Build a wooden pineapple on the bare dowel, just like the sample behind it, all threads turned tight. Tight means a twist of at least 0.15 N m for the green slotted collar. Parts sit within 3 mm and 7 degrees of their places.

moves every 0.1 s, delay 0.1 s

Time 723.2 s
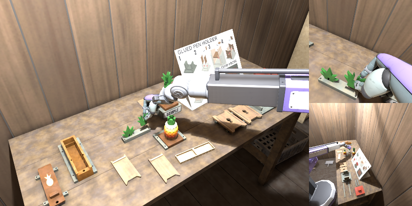C538 R491665441471594481447500585000t517546621i517561622m506537582r492528566l483530558e546615420

R530455497500498500500r500500497
R535455496
R540463496
R545473495500499500500
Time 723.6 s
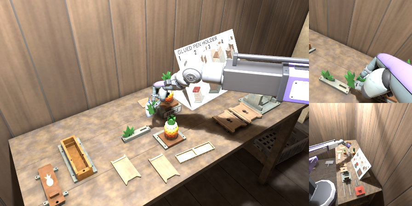C538 R501648440471594481445500583000t517546621i517561622m506537582r492528564l483531557e558600419

R549487495500498500500
R548498495499498500500
R540505496
R529507497
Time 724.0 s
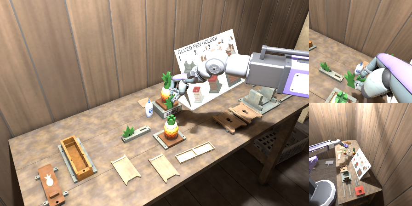C538 R520642438471594481444500583000t517546621i517561622m506537582r492528564l483531557e576595416

R515505499
hold
hold
R501499500
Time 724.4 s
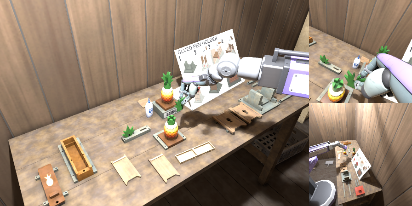C538 R527644437471594480443500582000t517546621i517561622m506537582r492528564l483531557e583596415

hold
R497500496
R490501490500499501500
R484502486
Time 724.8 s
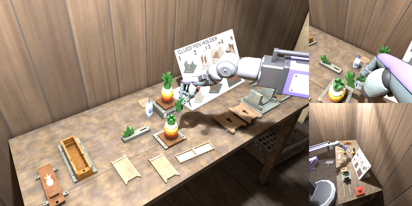C538 R526644436471594480443500582000t517546621i517561622m506537582r492528564l483531557e582596415

R483502484501500502500
R486504487
R492506492500500501500
R497507497
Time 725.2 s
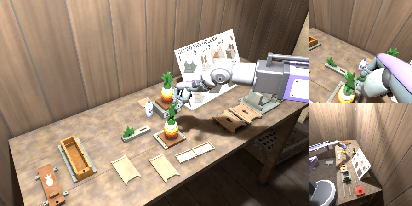C538 R519646431470593481443499582000t517546621i517561622m506537582r492528564l483531557e577598410

R500508499
R501509500
R501510500
R501508500
